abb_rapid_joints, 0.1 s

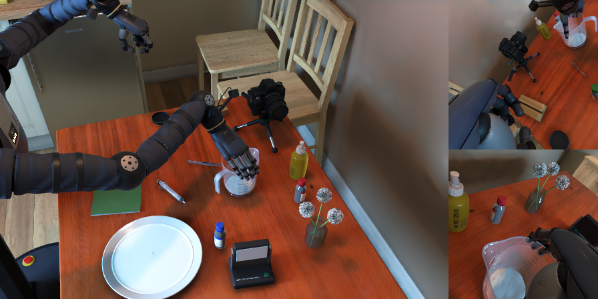R joints 71 1 -67 49 22 -95 111, 716 -89 861, 20 8 -98, 40 -91 0, 96, tips 15 -11 123, 22 112 120, 4 111 124, -12 107 121, -29 104 102. L joints 64 67 -36 117 82 -85 17, 490 292 1058, 0 0 -100, -91 42 0, 7, tips 18 -31 106, 18 -63 107, 6 -43 74, -10 -40 66, -21 -39 60. Torso joints 642. Base. Camera 407 -983 1782, 20 71 -68, 96 -28 -1
T_ROB_R: MoveAbsJ [70.8,1.5,-67.4,49.2,22.3,-94.7,110.7], vmax, fine, tool0;
T_ROB_R: g_MoveTo 96.0;
T_ROB_R: Set_thumb [15.5,-10.9,122.8];
T_ROB_R: Set_index [21.6,112.2,120.1];
T_ROB_R: Set_middle [4.1,110.6,123.9];
T_ROB_R: Set_ring [-12.3,106.7,121.5];
T_ROB_R: Set_little [-28.6,104.3,102.3];
T_ROB_L: MoveAbsJ [63.5,67.5,-36.1,116.5,82.0,-85.1,17.5], vmax, fine, tool0;
T_ROB_L: g_MoveTo 7.0;
T_ROB_L: Set_thumb [17.6,-31.2,106.3];
T_ROB_L: Set_index [17.9,-62.9,107.4];
T_ROB_L: Set_middle [5.8,-43.4,73.9];
T_ROB_L: Set_ring [-10.1,-40.1,65.8];
T_ROB_L: Set_little [-21.4,-39.3,59.8];
Set_torso [641.6];
Set_base [0.0,0.0,0.0];

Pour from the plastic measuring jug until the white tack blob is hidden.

T_ROB_R: MoveAbsJ [70.7,1.5,-67.4,49.2,22.4,-94.6,110.7], vmax, fine, tool0;
T_ROB_R: g_MoveTo 94.6;
T_ROB_R: Set_thumb [15.0,-8.9,123.3];
T_ROB_R: Set_index [21.6,110.8,121.1];
T_ROB_R: Set_middle [4.1,109.7,124.4];
T_ROB_R: Set_ring [-12.3,106.2,122.0];
T_ROB_R: Set_little [-28.5,104.3,102.4];
T_ROB_L: MoveAbsJ [63.6,67.3,-36.2,116.4,81.9,-85.2,17.5], vmax, fine, tool0;
T_ROB_L: g_MoveTo 6.8;
T_ROB_L: Set_thumb [17.7,-30.6,106.2];
T_ROB_L: Set_index [17.8,-62.9,107.3];
T_ROB_L: Set_middle [6.2,-43.1,73.4];
T_ROB_L: Set_little [-20.9,-39.4,59.5];
